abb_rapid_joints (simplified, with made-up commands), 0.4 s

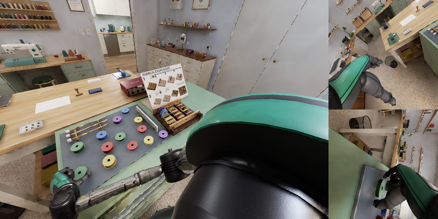R joints 29 8 -67 92 -29 -75 11, 494 32 21, 53 -55 -64, 72 69 -1, 46, tips 15 5 125, 15 89 126, 6 43 74, -10 40 66, -21 39 60. L joints -14 86 62 107 90 -98 14, 396 451 455, 0 0 -100, -100 0 0, 96, tips 15 12 123, 21 -106 124, 4 -106 125, -13 -107 122, -28 -104 102. Torso joints 343. Base. Head -48 37. Camera 102 -64 563, 50 -59 -63, -74 -67 4
T_ROB_R: MoveAbsJ [28.9,8.5,-67.3,92.4,-28.8,-74.6,11.1], v10, fine, tool0;
T_ROB_R: g_MoveTo 46.0;
T_ROB_R: Set_thumb [14.6,5.0,124.7];
T_ROB_R: Set_index [14.6,88.6,125.8];
T_ROB_R: Set_middle [6.2,43.4,73.9];
T_ROB_R: Set_ring [-9.8,40.0,66.0];
T_ROB_R: Set_little [-21.5,38.7,60.1];
T_ROB_L: MoveAbsJ [-14.0,86.1,61.8,107.1,89.9,-97.6,13.7], v10, fine, tool0;
T_ROB_L: g_MoveTo 96.0;
T_ROB_L: Set_thumb [15.1,12.0,123.1];
T_ROB_L: Set_index [21.1,-105.7,124.2];
T_ROB_L: Set_middle [4.0,-106.2,125.3];
T_ROB_L: Set_ring [-12.5,-106.9,121.5];
T_ROB_L: Set_little [-28.1,-104.4,102.2];
Set_torso [343.4];
Set_base [0.0,0.0,0.0];
Set_head [-48.0,37.1];

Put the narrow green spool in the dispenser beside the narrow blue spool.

T_ROB_R: MoveAbsJ [28.9,8.6,-67.2,92.7,-28.7,-74.6,11.0], v10, fine, tool0;
T_ROB_R: g_MoveTo 36.3;
T_ROB_R: Set_thumb [14.6,13.5,124.7];
T_ROB_R: Set_index [14.6,80.6,125.8];
T_ROB_R: Set_middle [6.2,43.6,73.7];
T_ROB_R: Set_ring [-9.8,40.2,65.9];
T_ROB_R: Set_little [-21.3,38.6,60.1];
Set_base [0.0,0.1,0.0];
